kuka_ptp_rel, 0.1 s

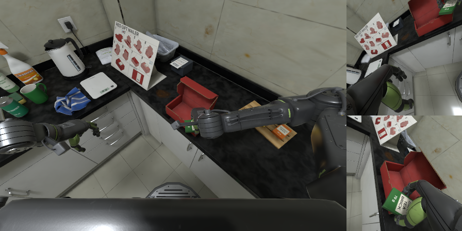R joints 78 37 -106 129 27 -87 99, 404 -100 895, 6 -6 -100, 100 2 5, 55, tips 15 10 124, 24 80 125, 7 80 125, -10 42 56, -22 42 51. L joints 6 110 -39 138 49 -27 48, 307 334 929, -8 4 -100, -94 33 8, 57, tips 15 -11 124, 24 -83 125, 6 -83 125, -10 -40 66, -21 -39 60. Torso joints 455. Base. Head 0 55. Camera 94 2 1413, 57 0 -82, 0 -100 0

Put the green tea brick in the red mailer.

R: PTP_REL {A1 -0.34, A2 -3.45, A3 1.47, A4 -3.98, A5 1.35, A6 -0.92, A7 0.21}
R: GRIP(40.2)
L: PTP_REL {A1 0.04, A2 -0.01, A3 -0.03, A4 0.04, A5 -0.06, A6 -0.04, A7 0.05}
L: GRIP(57.5)
